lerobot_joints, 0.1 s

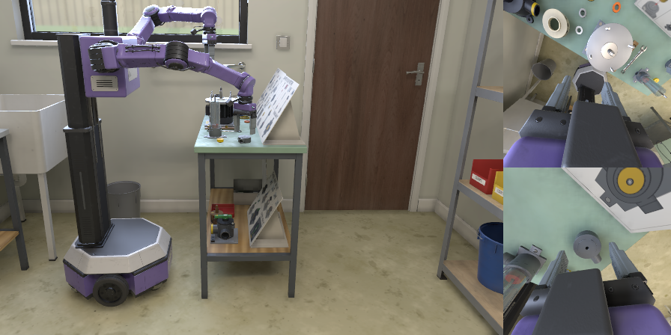R joints 96 14 56 56 -43 -79 10, 630 -137 834, 0 0 -100, 73 -68 0, 80. L joints 157 48 34 102 95 105 -164, 470 300 1117, 0 0 -100, 31 -95 0, 60. Torso joints 731. Base. Camera 511 -1913 1248, 8 95 -32, 100 -8 2
{"right_j1.pos": 96.1, "right_j2.pos": 14.0, "right_j3.pos": 55.6, "right_j4.pos": 55.7, "right_j5.pos": -42.5, "right_j6.pos": -79.4, "right_j7.pos": 10.4, "right_grip.pos": 85, "left_j1.pos": 157.5, "left_j2.pos": 48.4, "left_j3.pos": 34.0, "left_j4.pos": 101.6, "left_j5.pos": 94.8, "left_j6.pos": 105.2, "left_j7.pos": -164.2, "left_grip.pos": 64, "t1.pos": 731.0, "forward.pos": 0.0, "left.pos": 0.0, "turn_left.pos": 0.0}

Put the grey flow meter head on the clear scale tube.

{"right_j1.pos": 92.9, "right_j2.pos": 12.5, "right_j3.pos": 54.8, "right_j4.pos": 52.7, "right_j5.pos": -43.6, "right_j6.pos": -76.9, "right_j7.pos": 8.5, "right_grip.pos": 85, "left_j1.pos": 157.4, "left_j2.pos": 48.3, "left_j3.pos": 34.0, "left_j4.pos": 101.5, "left_j5.pos": 94.8, "left_j6.pos": 105.2, "left_j7.pos": -164.2, "left_grip.pos": 64, "t1.pos": 731.0, "forward.pos": -0.1, "left.pos": 0.0, "turn_left.pos": 0.0}
